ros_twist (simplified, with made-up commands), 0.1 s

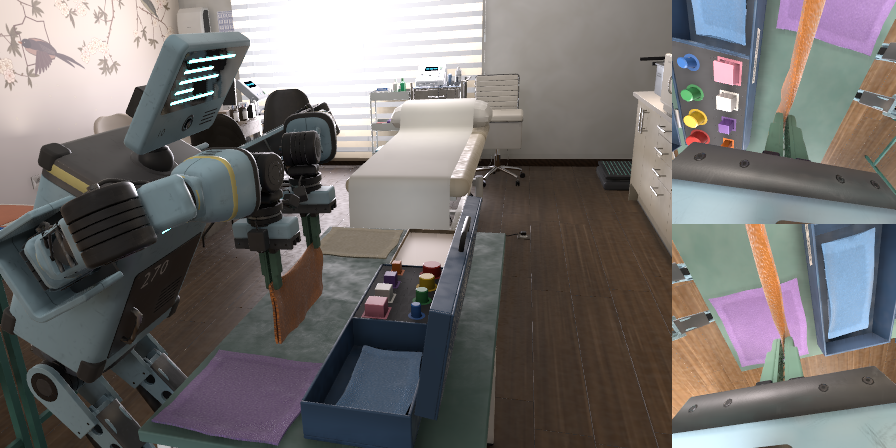R 418 -119 220, 4 0 -100, 100 -2 4, 4. L 423 94 219, 4 1 -100, -100 1 -4, 4. Base. Camera 840 -1014 654, -29 90 -32, 95 29 -7

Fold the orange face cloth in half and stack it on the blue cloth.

right_twist: {linear: {x: 0.081, y: -0.133, z: 0.005}, angular: {x: 0.00, y: -0.12, z: 0.00}}
right_gripper: {position: 0.000}
left_twist: {linear: {x: 0.078, y: -0.132, z: 0.005}, angular: {x: -0.01, y: -0.09, z: 0.00}}
left_gripper: {position: 0.000}
cmd_vel: {linear: {x: 0.000, y: 0.000}, angular: {z: 0.00}}
